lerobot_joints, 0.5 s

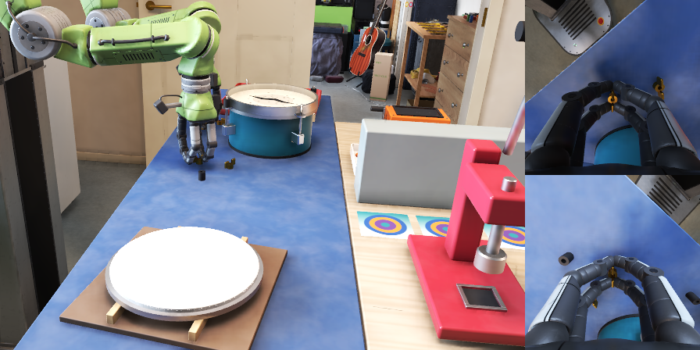R joints -3 -29 55 70 140 119 17, 416 -179 23, 0 0 -100, -59 81 0, 0, tips 19 -2 145, 18 6 145, -18 6 145, -18 -6 145. L joints -25 -12 23 94 131 133 28, 384 58 27, -1 0 -100, 61 80 0, 0, tips 19 7 146, 18 -6 146, -18 -8 146, -18 9 146. Torso joints 830. Base. Camera 630 -1253 459, -6 92 -40, 100 8 4
{"right_j1.pos": -3.3, "right_j2.pos": -28.6, "right_j3.pos": 55.5, "right_j4.pos": 69.9, "right_j5.pos": 139.6, "right_j6.pos": 119.1, "right_j7.pos": 17.0, "right_grip.pos": 0, "right_thumb_x.pos": 18.5, "right_thumb_y.pos": -2.4, "right_thumb_z.pos": 145.3, "right_index_x.pos": 18.4, "right_index_y.pos": 6.4, "right_index_z.pos": 145.4, "right_middle_x.pos": -18.4, "right_middle_y.pos": 6.5, "right_middle_z.pos": 145.2, "right_ring_x.pos": -18.4, "right_ring_y.pos": -6.5, "right_ring_z.pos": 145.2, "left_j1.pos": -24.6, "left_j2.pos": -12.5, "left_j3.pos": 23.4, "left_j4.pos": 94.1, "left_j5.pos": 130.9, "left_j6.pos": 133.4, "left_j7.pos": 28.1, "left_grip.pos": 0, "left_thumb_x.pos": 18.5, "left_thumb_y.pos": 6.7, "left_thumb_z.pos": 146.3, "left_index_x.pos": 18.4, "left_index_y.pos": -6.2, "left_index_z.pos": 146.3, "left_middle_x.pos": -18.4, "left_middle_y.pos": -7.9, "left_middle_z.pos": 146.3, "left_ring_x.pos": -18.4, "left_ring_y.pos": 8.8, "left_ring_z.pos": 146.2, "t1.pos": 830.2, "forward.pos": 0.0, "left.pos": 0.0, "turn_left.pos": 0.0}

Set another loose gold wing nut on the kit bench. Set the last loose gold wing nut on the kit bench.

{"right_j1.pos": -3.2, "right_j2.pos": -28.2, "right_j3.pos": 54.6, "right_j4.pos": 69.7, "right_j5.pos": 140.2, "right_j6.pos": 118.0, "right_j7.pos": 17.6, "right_grip.pos": 16, "right_thumb_x.pos": 18.6, "right_thumb_y.pos": -19.5, "right_thumb_z.pos": 147.0, "right_index_x.pos": 18.4, "right_index_y.pos": 18.8, "right_index_z.pos": 146.9, "right_middle_x.pos": -18.4, "right_middle_y.pos": 20.0, "right_middle_z.pos": 147.0, "right_ring_x.pos": -18.4, "right_ring_y.pos": -20.1, "right_ring_z.pos": 147.0, "left_j1.pos": -24.5, "left_j2.pos": -12.2, "left_j3.pos": 22.1, "left_j4.pos": 93.9, "left_j5.pos": 132.7, "left_j6.pos": 130.8, "left_j7.pos": 29.7, "left_grip.pos": 19, "left_thumb_x.pos": 18.5, "left_thumb_y.pos": 20.1, "left_thumb_z.pos": 146.0, "left_index_x.pos": 18.4, "left_index_y.pos": -19.7, "left_index_z.pos": 146.0, "left_middle_x.pos": -18.4, "left_middle_y.pos": -19.2, "left_middle_z.pos": 147.1, "left_ring_x.pos": -18.4, "left_ring_y.pos": 19.0, "left_ring_z.pos": 146.2, "t1.pos": 830.2, "forward.pos": -0.1, "left.pos": -0.1, "turn_left.pos": 0.0}
